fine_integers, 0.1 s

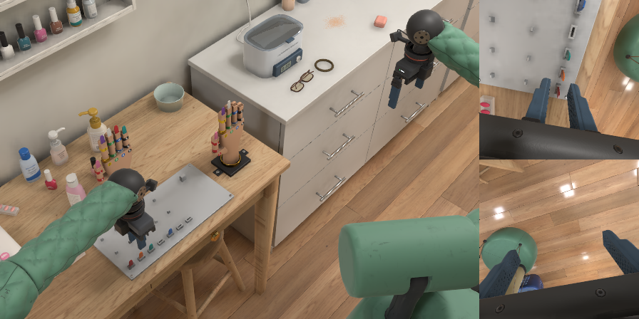R 464 -630 267, 0 0 -100, 0 -100 0, 110. L 689 123 77, 0 0 -100, -100 -7 0, 24. Base. Camera -106 528 1313, 49 -47 -74, -68 -73 1
46354,-62959,26745,-31391,-2,6,11000,68921,12272,7666,22923,-21461,49,2401,0,0,0

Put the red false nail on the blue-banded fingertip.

46361,-62966,26734,-31404,2,16,11000,68322,15098,5941,22962,-21408,-37,2401,-3,3,-1
